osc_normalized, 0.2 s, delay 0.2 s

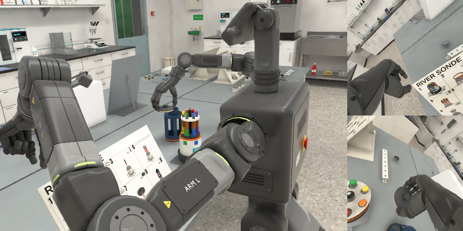R 508 -261 225, 1 0 -100, 55 84 0, 61, tips 15 10 124, 22 86 125, 4 87 125, -13 81 121, -28 83 110. L 383 440 332, 0 0 -100, -100 0 0, 9, tips 15 -30 124, 15 -65 125, 6 -43 74, -10 -40 66, -22 -39 60. Base. Camera -161 747 626, 50 -80 -34, -85 -52 -3

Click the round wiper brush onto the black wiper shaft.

[-0.249, 0.016, 0.119, 0.003, 0.003, 0.189, 0.03, 0.000, 0.000, 0.000, 0.000, 0.000, 0.000, 0.000, 0.000, 0.000, 0.000, 0.000, 0.000, 0.000, 0.000, 0.000, 0.000, 0.000, 0.000, 0.000, 0.000, 0.000, 0.80, 0.000, 0.000, 0.000, 0.000, 0.000, 0.000, 0.000, 0.000, 0.000, 0.000, 0.000, 0.000, 0.000, 0.000, 0.000, 0.000, 0.000, 0.000]
